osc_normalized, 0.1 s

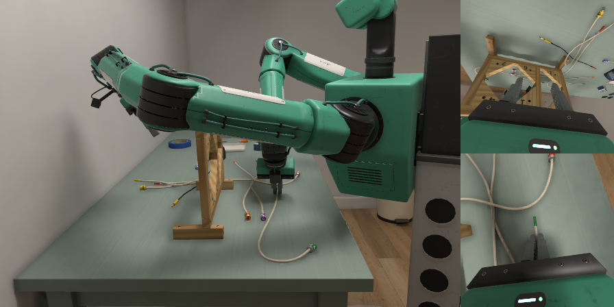R 336 53 815, 18 -44 -88, -93 -38 0, 4. L 574 323 1052, -32 -37 -87, 60 -79 12, 61. Base. Camera -179 1100 1243, 53 -81 -25, -84 -54 -5

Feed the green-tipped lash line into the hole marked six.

[0.000, 0.000, 0.000, 0.000, 0.000, 0.000, 1.00, 0.000, 0.000, 0.000, 0.000, 0.000, 0.000, -0.12, 0.000, 0.000, 0.000]
